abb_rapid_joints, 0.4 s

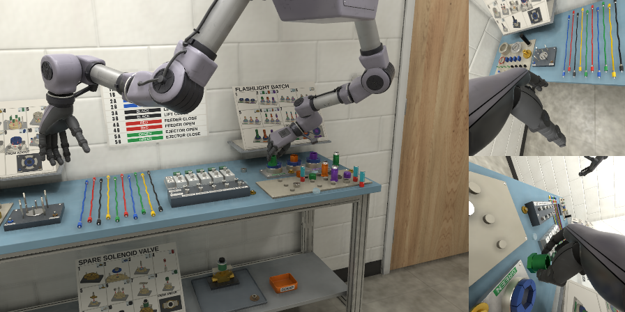R joints -17 23 88 75 -38 -116, 370 -327 957, 55 -11 -83, 31 95 8, 17, tips 14 23 124, 22 66 125, 5 44 64, -12 41 56, -28 39 51. L joints 17 27 85 27 -87 3, 491 451 1141, -37 -5 -93, -93 -7 37, 96, tips 15 12 123, 26 -105 124, 5 -106 125, -16 -106 122, -40 -102 103. Torso joints 781. Base. Camera -441 945 1402, 60 -75 -28, -79 -61 -3
T_ROB_R: MoveAbsJ [-17.3,22.6,88.3,75.2,-38.1,-115.9], vmax, fine, tool0;
T_ROB_R: g_MoveTo 16.9;
T_ROB_R: Set_thumb [14.5,23.2,124.3];
T_ROB_R: Set_index [22.2,66.3,125.4];
T_ROB_R: Set_middle [5.0,43.8,63.7];
T_ROB_R: Set_ring [-11.6,41.5,56.4];
T_ROB_R: Set_little [-27.5,39.3,51.4];
T_ROB_L: MoveAbsJ [17.5,26.9,84.8,26.6,-87.4,2.7], vmax, fine, tool0;
T_ROB_L: g_MoveTo 96.0;
T_ROB_L: Set_thumb [15.0,12.0,123.1];
T_ROB_L: Set_index [25.9,-105.4,124.4];
T_ROB_L: Set_middle [5.0,-106.2,125.3];
T_ROB_L: Set_ring [-16.1,-106.3,121.7];
T_ROB_L: Set_little [-39.7,-102.0,103.2];
Set_torso [780.9];
Set_base [0.0,0.0,0.0];

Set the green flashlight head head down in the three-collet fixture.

T_ROB_R: MoveAbsJ [-14.3,23.9,81.4,79.2,-24.5,-113.2], vmax, fine, tool0;
T_ROB_R: g_MoveTo 2.0;
T_ROB_R: Set_thumb [15.6,34.6,122.2];
T_ROB_R: Set_index [21.3,56.0,122.8];
T_ROB_R: Set_middle [5.0,44.8,63.0];
T_ROB_R: Set_ring [-11.6,43.0,55.7];
T_ROB_R: Set_little [-27.5,40.0,50.9];
Set_base [0.0,0.1,0.0];
